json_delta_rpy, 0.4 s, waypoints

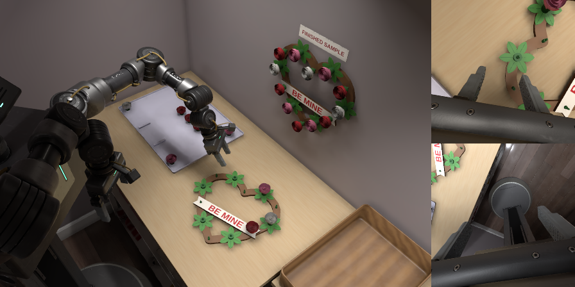R 316 21 418, 0 0 -100, 0 -100 0, 110. L 507 492 94, 40 -3 -91, -6 -100 0, 57. Base. Camera 700 -454 1190, -16 67 -72, 98 22 -2

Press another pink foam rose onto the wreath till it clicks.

{"right": {"position": {"x": 0.0, "y": 0.0, "z": -0.1}, "rotation": {"roll": 0.0, "pitch": -0.1, "yaw": 0.0}}, "left": {"position": {"x": -76.6, "y": 130.3, "z": -0.6}, "rotation": {"roll": -0.1, "pitch": -2.3, "yaw": 4.3}}}
